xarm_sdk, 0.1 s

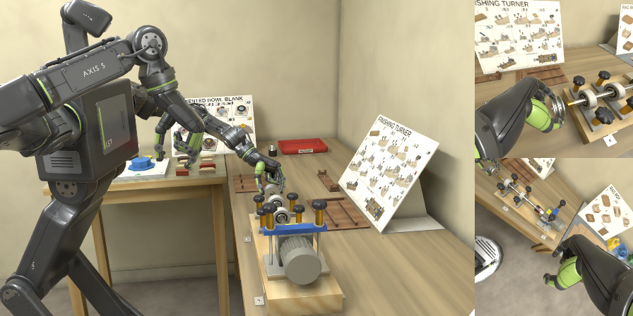R 386 -300 1168, -33 -10 -94, 90 27 -34, 26, tips 15 18 124, 15 75 126, 7 44 74, -10 40 66, -22 39 60. L 517 174 916, 17 -59 -79, -96 -26 -1, 29, tips 14 -16 124, 15 -75 125, 6 -45 63, -10 -43 56, -22 -42 50. Base. Camera 677 -1043 1407, -21 93 -29, 98 20 -5
right.set_servo_cartesian([386.3, -300.1, 1168.2, -160.0, 0.2, 106.9])
right.set_gripper_position(232)
right.move_thumb(15.0, 18.4, 124.2)
right.move_index(14.8, 75.4, 125.8)
right.move_middle(6.6, 43.9, 73.9)
right.move_ring(-9.8, 40.0, 65.8)
right.move_little(-21.5, 38.8, 59.6)
left.set_servo_cartesian([516.7, 173.9, 916.3, -179.6, -37.7, -75.0])
left.set_gripper_position(253)
left.move_thumb(14.3, -16.1, 124.4)
left.move_index(14.8, -74.7, 125.0)
left.move_middle(6.3, -44.6, 62.8)
left.move_ring(-9.9, -43.2, 55.7)
left.move_little(-21.9, -41.6, 50.4)
base.move(0.0, 0.0, 0.0)

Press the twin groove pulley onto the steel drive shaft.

right.set_servo_cartesian([386.3, -300.0, 1168.2, -160.0, 0.2, 106.9])
right.move_thumb(15.2, 18.5, 124.2)
right.move_index(14.8, 75.2, 125.8)
right.move_middle(6.6, 43.8, 73.5)
right.move_ring(-9.8, 40.0, 65.5)
right.move_little(-21.4, 38.8, 59.6)
left.set_servo_cartesian([516.3, 167.3, 914.2, -179.4, -38.4, -75.0])
left.set_gripper_position(120)
left.move_thumb(16.5, -37.8, 120.3)
left.move_index(17.1, -55.4, 120.9)
left.move_middle(6.3, -44.2, 62.9)
left.move_ring(-10.2, -42.6, 56.0)
left.move_little(-21.5, -41.6, 50.3)
base.move(0.1, -0.2, 0.0)
